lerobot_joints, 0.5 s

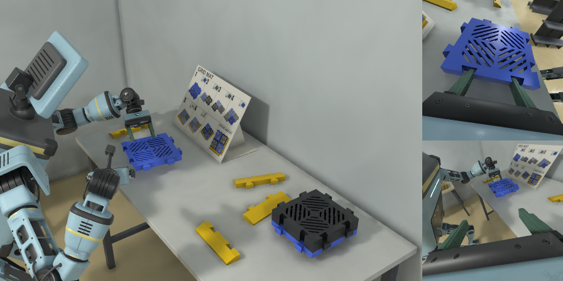R joints 47 59 27 126 -54 89 -29, 364 -293 1089, 21 87 -45, 98 -21 6, 110. L joints 70 42 -21 85 -80 89 -64, 559 256 868, 6 -80 -60, -100 -7 0, 78. Torso joints 353. Base. Camera 243 -1636 1978, 27 82 -51, 95 -33 -3
{"right_j1.pos": 47.3, "right_j2.pos": 58.7, "right_j3.pos": 27.3, "right_j4.pos": 125.9, "right_j5.pos": -53.9, "right_j6.pos": 88.9, "right_j7.pos": -29.1, "right_grip.pos": 100, "left_j1.pos": 69.6, "left_j2.pos": 42.1, "left_j3.pos": -21.0, "left_j4.pos": 85.3, "left_j5.pos": -80.5, "left_j6.pos": 89.1, "left_j7.pos": -63.8, "left_grip.pos": 71, "t1.pos": 353.4, "forward.pos": 0.0, "left.pos": 0.0, "turn_left.pos": 0.0}

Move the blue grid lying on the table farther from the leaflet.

{"right_j1.pos": 47.2, "right_j2.pos": 58.6, "right_j3.pos": 27.4, "right_j4.pos": 125.8, "right_j5.pos": -53.9, "right_j6.pos": 89.0, "right_j7.pos": -29.2, "right_grip.pos": 100, "left_j1.pos": 69.5, "left_j2.pos": 42.0, "left_j3.pos": -20.7, "left_j4.pos": 85.3, "left_j5.pos": -79.9, "left_j6.pos": 89.0, "left_j7.pos": -63.8, "left_grip.pos": 54, "t1.pos": 353.4, "forward.pos": 0.0, "left.pos": -0.5, "turn_left.pos": 0.1}
